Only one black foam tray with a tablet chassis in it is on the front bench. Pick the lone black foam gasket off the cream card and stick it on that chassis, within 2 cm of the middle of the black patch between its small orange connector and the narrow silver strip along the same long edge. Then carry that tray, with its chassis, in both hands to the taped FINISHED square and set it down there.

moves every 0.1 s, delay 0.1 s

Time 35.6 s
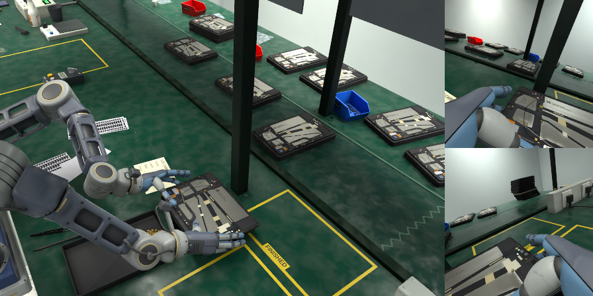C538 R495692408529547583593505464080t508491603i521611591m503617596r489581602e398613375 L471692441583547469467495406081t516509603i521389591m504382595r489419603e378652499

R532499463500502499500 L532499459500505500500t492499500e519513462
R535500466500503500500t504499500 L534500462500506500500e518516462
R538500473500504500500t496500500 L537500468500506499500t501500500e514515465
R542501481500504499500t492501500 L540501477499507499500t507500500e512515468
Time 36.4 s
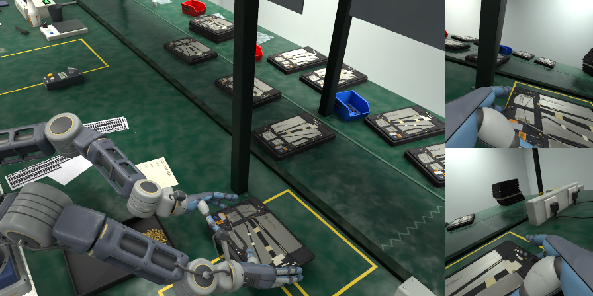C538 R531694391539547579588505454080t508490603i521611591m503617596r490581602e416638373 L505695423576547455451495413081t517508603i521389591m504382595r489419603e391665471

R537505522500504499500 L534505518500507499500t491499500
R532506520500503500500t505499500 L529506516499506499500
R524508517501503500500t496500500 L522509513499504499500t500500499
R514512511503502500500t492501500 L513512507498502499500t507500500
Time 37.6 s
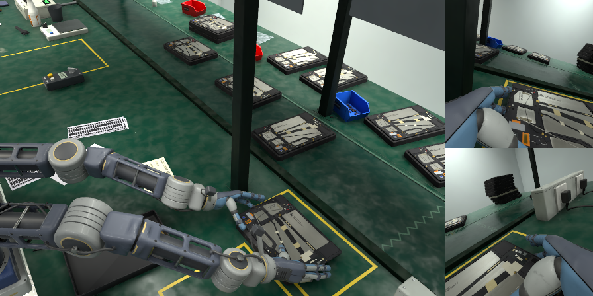C538 R547703399544544578585507448080t506491603i521611591m503617596r490581602e426659384 L519704432573545448445492417081t508507603i521389591m504382595r491420603e393677460

R500498497501500500500 L495499501498500499500t499500500
R502497492502501501500 L491498505
R504497488502501501500 L489498510497499500500
R503497485502502501500 L488498511497499500500
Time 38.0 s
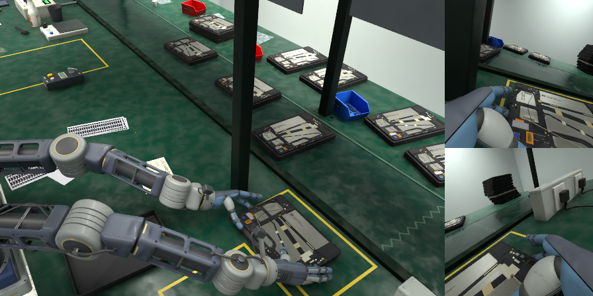C538 R548703396544543579584509447080t506491603i521611591m503617596r491576603e427662384 L516704433573543447446491417081t507507603i521389591m504382595r491424603e392675467

R499498485502504500500 L487498507498502499500
R494498487502507499500 L487498503499504500500
R490498490501510499500 L487499500499506500500
R487498493500510500500 L488499498499507500500
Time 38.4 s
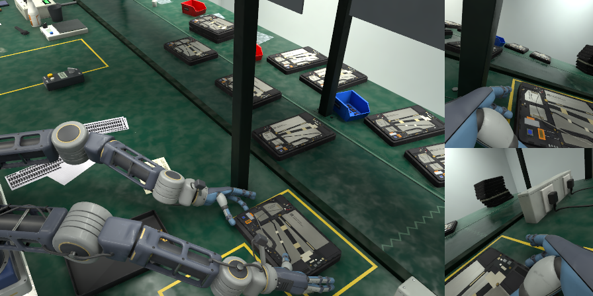C538 R548703391550541576580511441080t506491603i521611591m503617596r491575603e426660382 L512703435571542444443489419081t506507603i521389591m504382595r491424603e391673475

R488498496501508499500 L490499498500506500500
R490499497502507498500 L493499498500504500500
R491501500501505498500 L496499497500503500500
R492500505500503499500 L500498493
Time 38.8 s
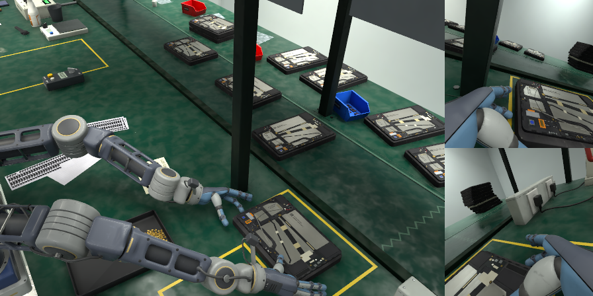C538 R544703389560539570573511432080t506491603i521611591m503617596r491575603e422651376 L509704434567542439437489423081t506507603i521389591m504382595r491424603e389672481

R493498508 L504498490
R493498509 L505499490
R496498509 L507499490
R502499510 L510499490
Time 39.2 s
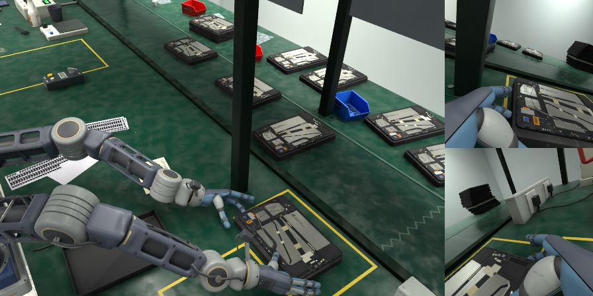C538 R541703391561539569571510431080t506491603i521611591m503617596r491585602e422646381 L511703431567542439437489423081t506507603i521389591m504382595r490420603e390672477

R509499510501498500500 L514500490
R515499509 L517500491499500499500
R516499507501498500500 L518500490499500499500
R514499506501498500500e504527492 L515500491
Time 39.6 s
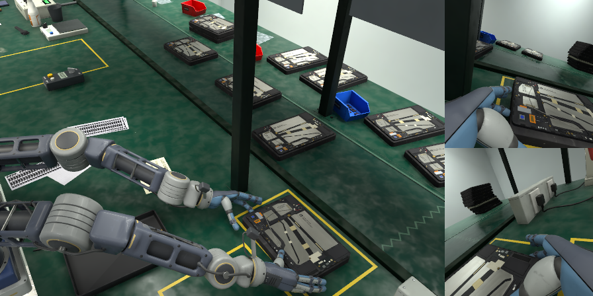C538 R546703393560539569572510432080t506491603i521611591m503617596r491588601e423651379 L517703430568542440438489422081t507507603i521389591m504382595r489417602e392674469

R509499504e505520498 L509500492
R504499504e503511501 L503500494
Re501504501
L499500495499501500500
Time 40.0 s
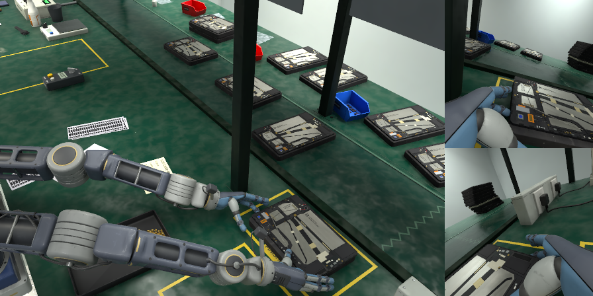C538 R550703393560539570573510432080t506491603i521611591m503617596r491586601e425659377 L520703429568542440438489422081t507507603i521389591m504382595r490418602e393678456

hold
hold
L498499496
hold
R498499503
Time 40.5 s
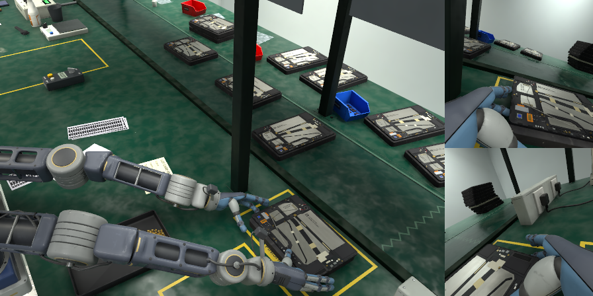C538 R550703393560539570573510432080t506491603i521611591m503617596r491585602e425659377 L521704429568542440439489422081t507507603i521389591m504382595r490418602e393678455

R499499501 L498499498
R501499498 L496499501499501499500
R502498496501500500500r501491501 L493498504
R501498494502500500500 L491498505499500500500
